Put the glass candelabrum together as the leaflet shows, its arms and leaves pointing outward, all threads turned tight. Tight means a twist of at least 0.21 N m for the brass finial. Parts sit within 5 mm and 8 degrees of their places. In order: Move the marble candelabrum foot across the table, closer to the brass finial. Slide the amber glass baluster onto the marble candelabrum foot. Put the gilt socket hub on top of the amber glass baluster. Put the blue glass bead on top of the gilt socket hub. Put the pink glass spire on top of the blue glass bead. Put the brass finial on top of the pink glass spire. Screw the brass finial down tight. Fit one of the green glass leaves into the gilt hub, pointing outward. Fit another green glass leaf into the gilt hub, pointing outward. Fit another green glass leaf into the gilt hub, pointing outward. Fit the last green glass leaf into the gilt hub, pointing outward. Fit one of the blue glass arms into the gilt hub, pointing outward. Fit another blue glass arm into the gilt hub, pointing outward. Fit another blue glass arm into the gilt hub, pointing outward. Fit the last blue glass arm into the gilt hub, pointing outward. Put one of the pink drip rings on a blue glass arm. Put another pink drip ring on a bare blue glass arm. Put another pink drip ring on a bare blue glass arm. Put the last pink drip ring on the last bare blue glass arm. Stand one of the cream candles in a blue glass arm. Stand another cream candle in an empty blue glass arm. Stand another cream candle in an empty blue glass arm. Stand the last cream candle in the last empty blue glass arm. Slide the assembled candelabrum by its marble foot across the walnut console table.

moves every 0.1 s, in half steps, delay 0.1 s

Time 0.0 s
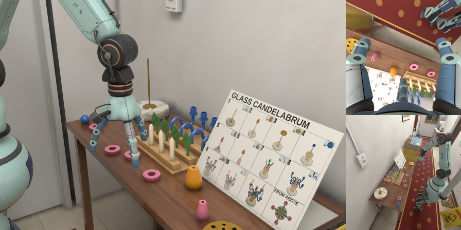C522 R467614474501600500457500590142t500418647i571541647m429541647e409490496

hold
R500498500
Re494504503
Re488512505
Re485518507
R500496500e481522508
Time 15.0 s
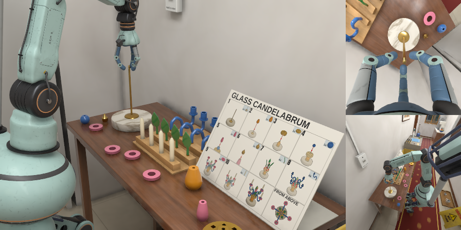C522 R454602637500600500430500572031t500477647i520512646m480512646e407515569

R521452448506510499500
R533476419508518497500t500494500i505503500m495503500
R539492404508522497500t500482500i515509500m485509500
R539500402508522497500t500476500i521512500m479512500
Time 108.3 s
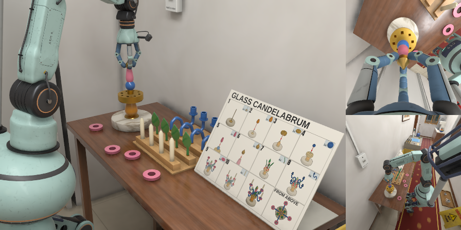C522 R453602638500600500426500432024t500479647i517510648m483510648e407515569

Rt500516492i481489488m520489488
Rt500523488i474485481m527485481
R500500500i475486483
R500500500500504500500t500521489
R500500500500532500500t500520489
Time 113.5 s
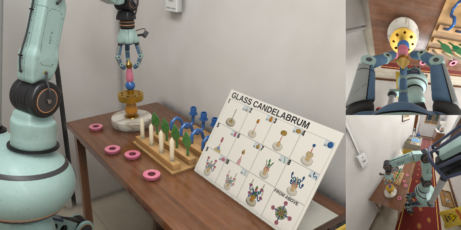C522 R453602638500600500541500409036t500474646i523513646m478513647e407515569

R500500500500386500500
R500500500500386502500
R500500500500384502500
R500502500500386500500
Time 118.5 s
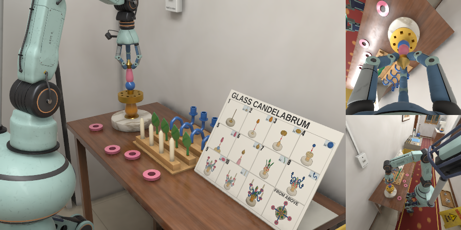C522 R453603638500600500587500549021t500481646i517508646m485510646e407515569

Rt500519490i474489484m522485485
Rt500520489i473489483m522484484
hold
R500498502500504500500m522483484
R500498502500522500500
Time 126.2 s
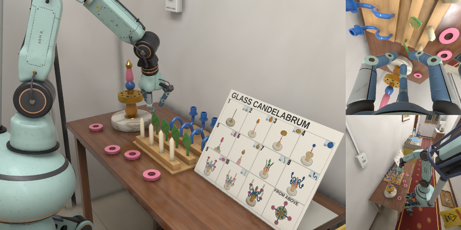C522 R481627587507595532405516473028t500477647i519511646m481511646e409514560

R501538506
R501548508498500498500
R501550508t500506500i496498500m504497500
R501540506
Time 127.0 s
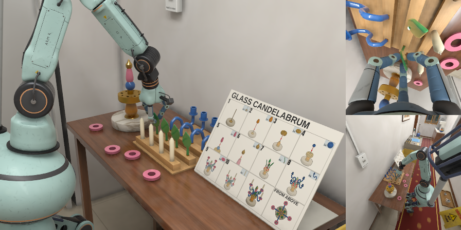C522 R482640589508595530405517473015t500486647i514508646m486508647e418517562

Rt500500499i496497500m505497500
Rt500499499i496497500m505497500
Ri496498500m505497500
R500502500i499500500m506497499
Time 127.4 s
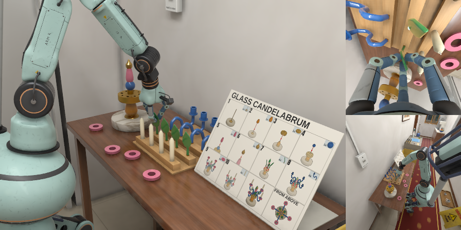C522 R482640589508595530405517473009t500485647i510506647m489505648e418517562

Rm507497499
Rt500505498i493496496m508497496
Rt500513494i482490489m518491488
Rt500520489i474485481m527487479
Rt500517490m524489481
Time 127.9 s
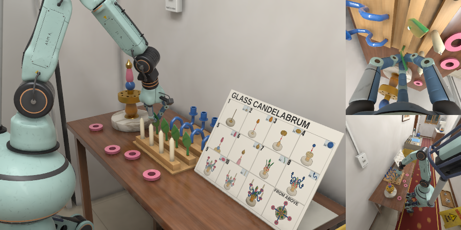C522 R482641589508595530405517473003t500489645i509505646m493500646e418517562

Rt500512494i480488486m518495489
Rt500513492i478486483m520492485
R500496500t500516490i474484479m524490481
R500480500t500518489i473484478m525490480
R500458498
R500442498
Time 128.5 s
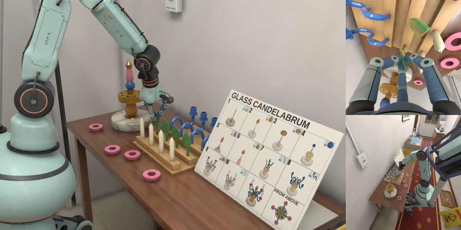C522 R482636589508595530405517472001t500490645i508506646m494499645e415516561

R497436506500496500500t500515491i477485483m523492484
R485430530498480500500t500511493i483487487m518495488
R473428553496464502500
R466428567496456502500t500514492i480486485m521493485
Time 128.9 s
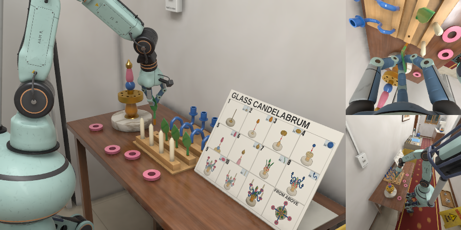C522 R478621595504595530410517459002t500490645i507506646m494499645e405513560

R462430572498452502500t500516491i478485483m523492483
R461430574500450502500t500518489i475483480m526491480
R461432576502450504500i476483480
R459444578504450504500
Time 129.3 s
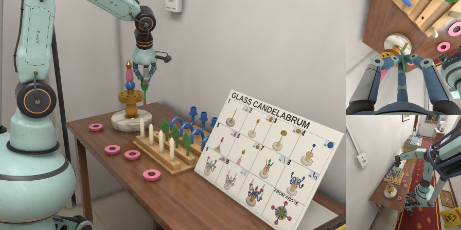C522 R469606611493596528430515430001t500490645i507505646m494498645e401512559

R461462578504454504500
R468480563504464504500
R478494544504476504500
R486500525504488504500t500515491i479485483m524493483
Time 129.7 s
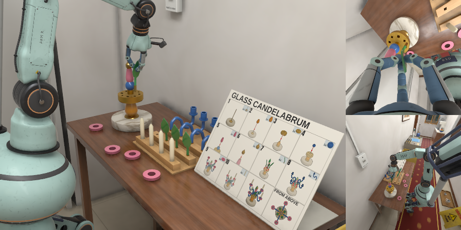C522 R462600624484595526452516414001t500490645i507505646m494498645e404513561

R495502511t500512494i484487488m519495488
Rm519495487
R500500500
Rm520495487
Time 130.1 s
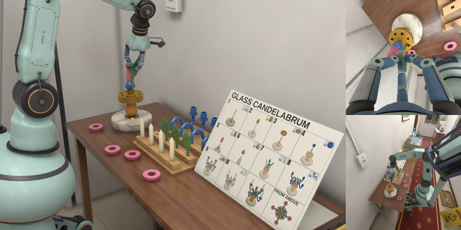C522 R461601625482595527453516413002t500490645i508505646m494498645e404513561

R500500500500498500500
hold
hold
hold
R500510500502492496500
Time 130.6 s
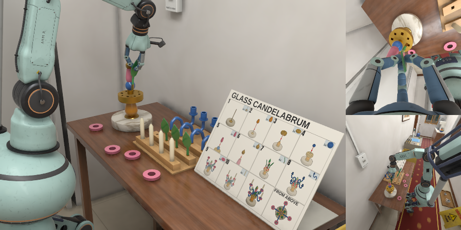C522 R461601625482595527454516413002t500490645i508505646m494498645e404513562

R502520500505484491500
R504520500505484491500
R504518500503486494500i484486488
R502512500502492496500
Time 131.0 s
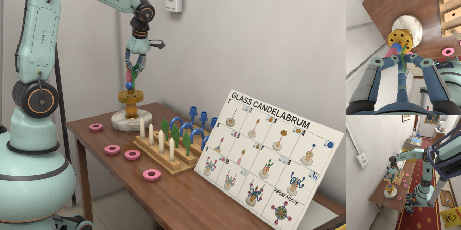C522 R461604625484595528463521409002t500490645i508505646m494498645e405513562

R500504500502496498500
R500500500
hold
Rm520495486
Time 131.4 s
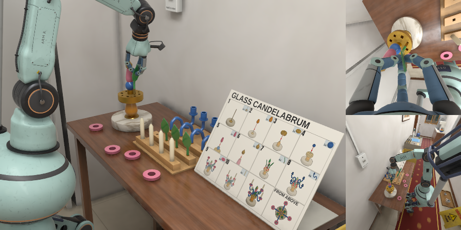C522 R462605625485595528467522408002t500490645i508505646m494498645e405513562

Ri484486488
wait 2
R498504500
R498508500500502500500m521495486
R498510500
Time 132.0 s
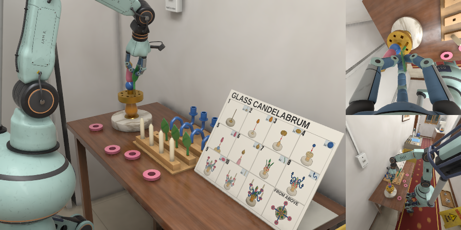C522 R461606626485595529466522409002t500489645i508505646m494498645e405513562

R500508500i485486488
R500508502
R500508500
R500506500
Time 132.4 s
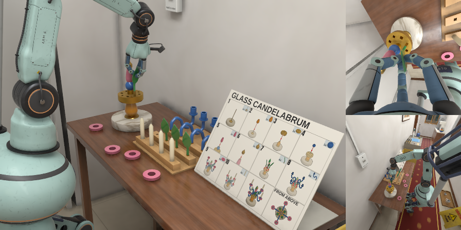C522 R461608626485595529466522409002t500489645i508505646m494498645e406514562

hold
hold
hold
R500508500
R500516500
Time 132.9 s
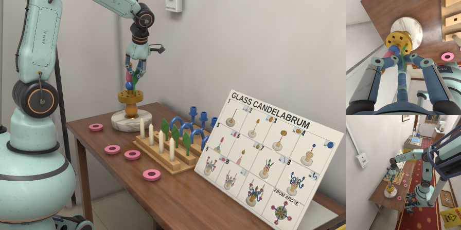C522 R461608626485595529466522409002t500489645i508505646m494498645e406514562

R500520500
R500518500t500509495i488490492m515495490
R500510500t500503499i496496498m506499497
Rt500499500i501500500m499501500
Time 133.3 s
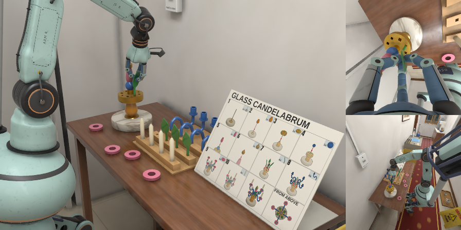C522 R461613626485595529466522409002t500489645i508505646m494498645e407514564

Rt500497500i503501500m497502500
R500502500t500495500i504502500m496503500
Rt500493501i509505500m489510501
Rt500494501i509505500m489511502
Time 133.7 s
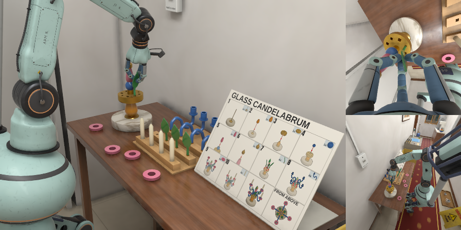C522 R461613626485595529466522409008t500486645i511507647m491500645e407514564

Rt500496501i506503500m493508502
Rt500498500i502501500m497504501
hold
Rt500499500
hold
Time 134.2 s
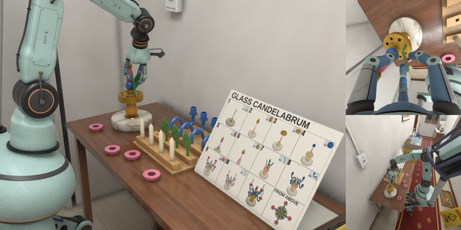C522 R461613626485595529466522409026t500479646i518511646m481510647e407514564

hold
R502476496
R503452494
R505436489
R507434485498502500500
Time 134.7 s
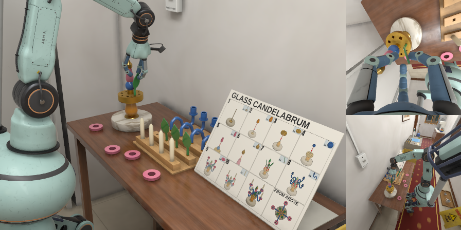C522 R462606625485595529466522409026t500479646i518511646m481510647e405513562

R517454466498514500500
R529480445498526502500
R536514432496534502500
R537540426496536502500t500498500i501501500m499501500
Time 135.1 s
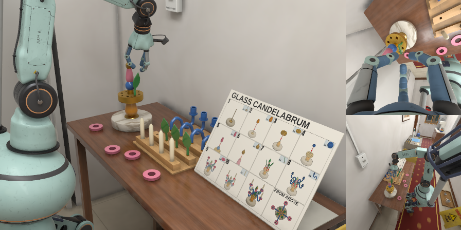C522 R467598616488595530454521414026t500479646i518511646m481510647e401512559

R537550424496540502500
R539552424496540502500
R539552424498540502500
R539552422498540500500
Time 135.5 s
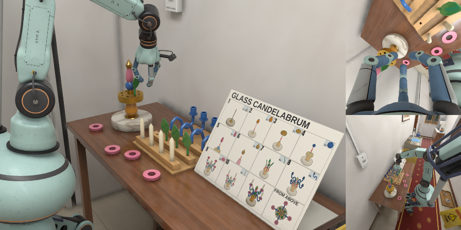C522 R477610597496595531427518434029t500477647i519512647m481511647e404513559

R537550424498540500500
R537552424500540502500
R537550426500540502500
R536546430500536502500
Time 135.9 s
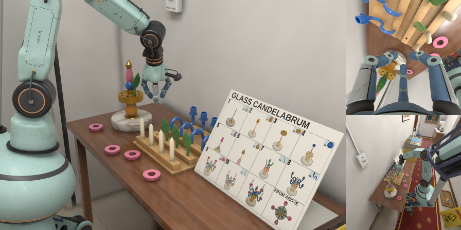C522 R486621581503595532411517459029t500477647i519512647m480511647e411514559

R527536447500528502500
R517524464500520500500
R508514481500510500500
R503506492500504500500
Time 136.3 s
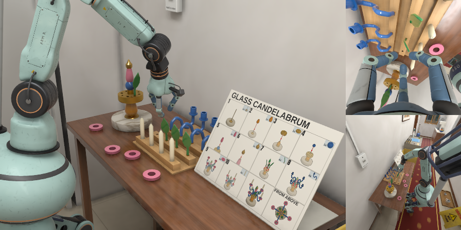C522 R490627572507595532405516473029t500477647i519512647m480511647e415516558

hold
hold
hold
R502518504498500498500
R505538508498498498500
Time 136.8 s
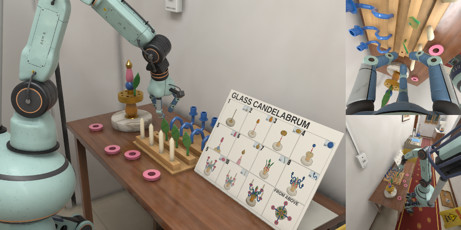C522 R490627572508595532405516474029t500477647i519512647m480511647e417516558

R503548510
R503550508t500505500i496497500m505497500
R503540506500500498500
R500526504t500505500i496497500
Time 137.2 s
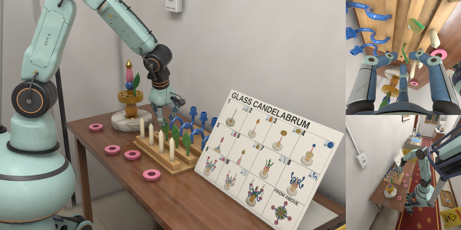C522 R491637573508595531405516473028t500478647i519511647m481511647e423518559

R500514504t500505500i496497500m505497500
Rt500505500i496498500m505497500
R500500500t500505500i495498500m505497500
Rt500505500i495498500m505497500
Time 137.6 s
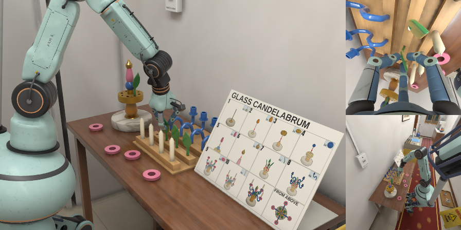C522 R491640574508595531405517473015t500485647i514508647m487507647e425519559

Rt500501500i495497500m506497499
R500502500t500499500i495497500m506497499
Ri500499499m507497499
Rt500510496i489494493m512494493
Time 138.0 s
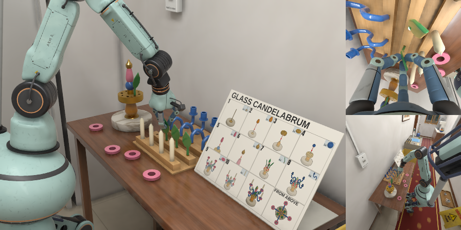C522 R491640574508595531405517473008t500487647i510506648m490505648e425519559

Rt500518490i479488485m522489484
Rt500524486i472484478m528486476
Rt500521487m525488479
Rt500519488m525489480
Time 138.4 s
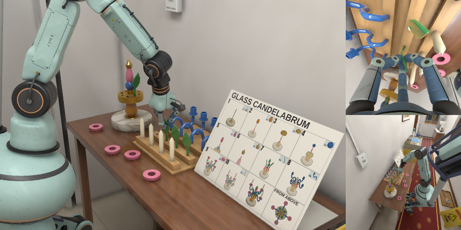C522 R491641574508595531405517473001t500491645i509506646m494500645e425519559

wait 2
R500480498
R500460498
R500444498t500519488
R497438506t500514492i480486485m519493487
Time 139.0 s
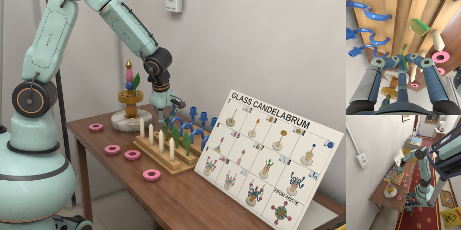C522 R491637574508595531405517473001t500491645i508506646m494500645e422518559

R491434529t500515491i480485484m520492485
R481436556t500517490i477484482m523491483
R475438573t500513493i482487487m518493488
R473438579
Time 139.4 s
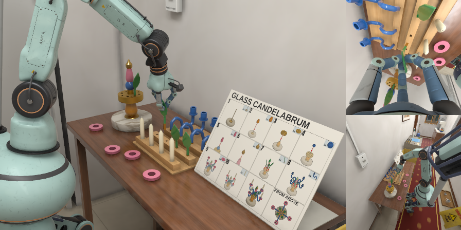C522 R489623580509595531405517473001t500491645i508506646m494500645e412515559

R473442581498496500500t500516491i479485484m521492485
R474444583498492500500t500518490i477484482m523491483
R474448585494474499500t500520488i475482479m525490480
R474456583489456495500
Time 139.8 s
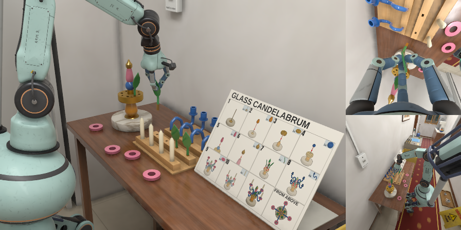C522 R482608600508595529407517467001t500491645i508506646m494500645e401512559

R477468574487444495500
R480478566486436495500t500517489i478484482m523491483
R485486556488434497500t500518489i476483481m524490482
R487490549488432499500t500517489i478484482m523491483
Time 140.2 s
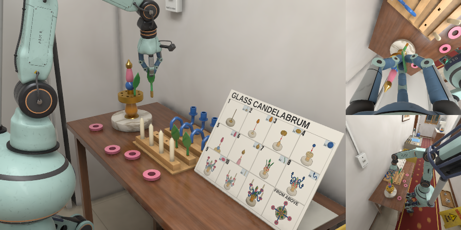C522 R477602616501598520430515430001t500491645i508506646m494500645e405513562

R486494545490434501500t500513493i482486487m518493488
R488496541490434501500
R488498539492432503500t500514492i481486486m519493487
R488498539493434507500
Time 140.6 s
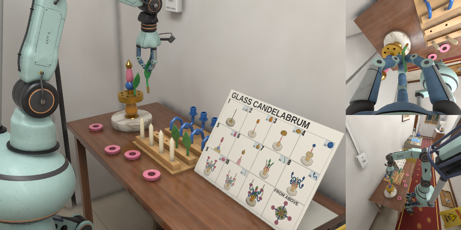C522 R473600625494599510474508404001t500491646i508506646m494500645e412516568

R489500537495434507500t500517490i478484483m522491484
R489500537495434509500t500515491i480485485m520492486
R489500535497434510500t500517490i479484483m522491484
R489502537497434512500t500519488i476483480m524490481
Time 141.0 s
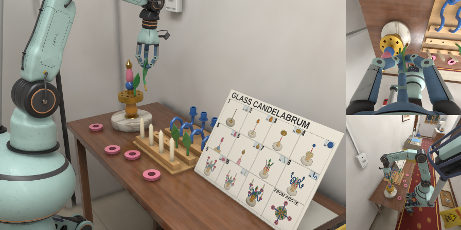C522 R470600633486599499524503403001t500491646i508506646m494500645e418521576

R491502537499434514500i475482479m525489480
R491500537499434516500
R489500535501436516500
R489502533502440518500m525490480
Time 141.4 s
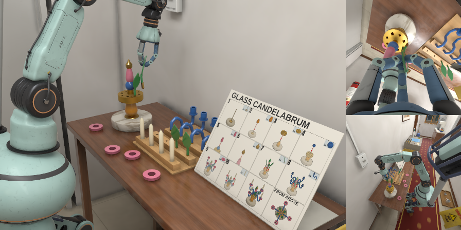C522 R468600640479597489567507426001t500491645i507506646m494499645e424527585

R491500529501452516500
R496500520503466512500
R497500510503480508500t500517489i478484482m523491483
R498500504500492504500t500513492i483487487m518494488
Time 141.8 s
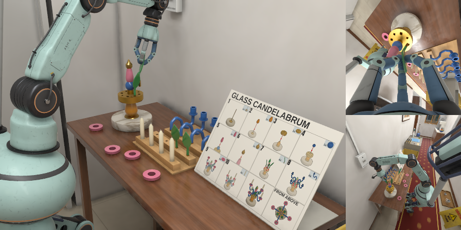C522 R466600646474595483586515452001t500491645i507506646m494499645e427532591

hold
R500500500500500500500
hold
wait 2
R498510500504492502500
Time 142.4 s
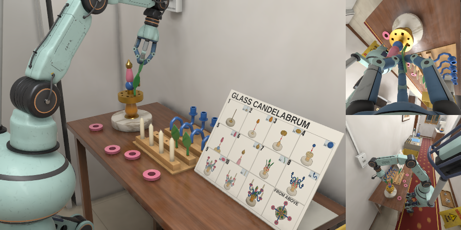C522 R466600646473595482587516454001t500491645i508506646m493500645e427532591

R498520500506484503500
R498522500508484503500
R498520502508486503500
R498512500504490502500
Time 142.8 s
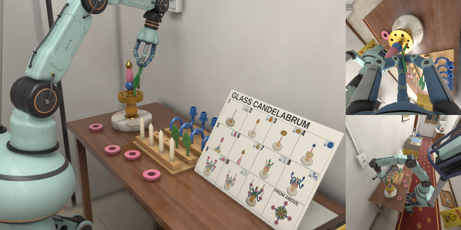C522 R465604646473595484591520463001t500491645i508506646m493500645e427532591

R500506500
Ri483486487
hold
hold
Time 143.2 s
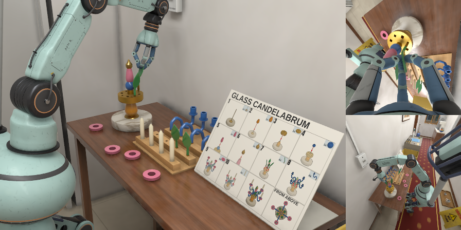C522 R465606646473595484592521467001t500491645i508506646m493500645e427532591

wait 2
R498504502
R498508502
R500508500500498502500m519494487
R500508500i483485487
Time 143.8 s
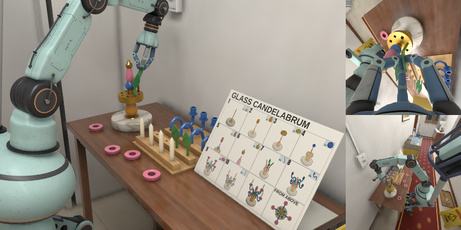C522 R465607646472595484592521467001t500491645i508506646m494500645e427532591

R500508500500500500500
R500508500
hold
hold
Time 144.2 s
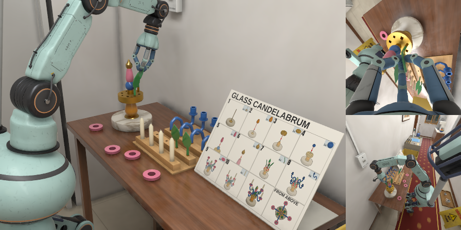C522 R465608646472595484592521467001t500491645i508506646m494499645e427533591

hold
R500508500
R500518500i484485487
R500520500
R500518500t500510494i487489491m515495491
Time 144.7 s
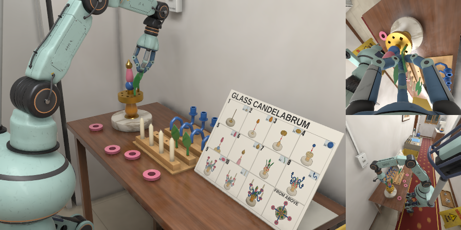C522 R465611646472595484592521467001t500491645i508506646m494499645e428533592

R500512500t500504498i495496497m505499497
Rt500499500i501501500m499501500
Rt500497500i503502500m497502500
Rt500495500i504502500m496503500
